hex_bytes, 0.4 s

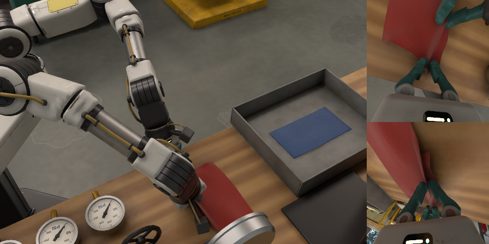R 23 736 445, 22 93 29, -75 35 -56, 2. L -23 734 529, 30 86 -41, -81 0 -59, 2. Camera 757, 0 73 68, 100 0 0

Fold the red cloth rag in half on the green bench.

800800800800800800FE3800800800800800800FFF
